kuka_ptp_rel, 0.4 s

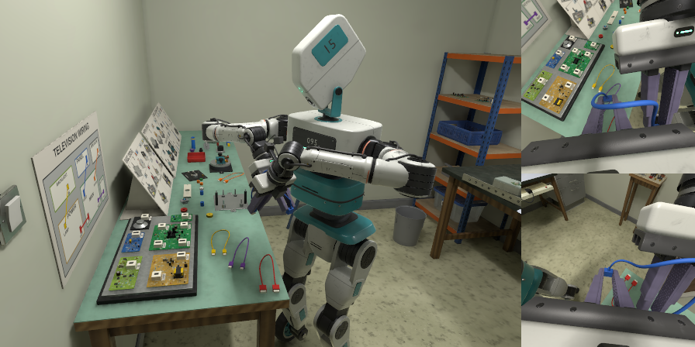R joints 89 28 -79 117 94 -58 0, 355 99 1072, 0 67 -74, 100 0 0, 20. L joints 104 44 -94 104 120 -63 -35, 443 44 1072, -1 -57 -82, -100 2 0, 20. Torso joints 387. Base. Camera 1049 776 1565, -60 -71 -37, -77 64 2

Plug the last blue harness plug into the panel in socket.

R: PTP_REL {A1 0.06, A2 0.17, A3 0.07, A4 0.23, A5 0.01, A6 -0.05, A7 0.08}
R: GRIP(0.3)
L: PTP_REL {A1 0.10, A2 0.01, A3 0.03, A4 0.21, A5 -0.05, A6 0.06, A7 0.21}
L: GRIP(0.0)
SET_base({forward 61.0, left -7.4, turn_left -13.12})
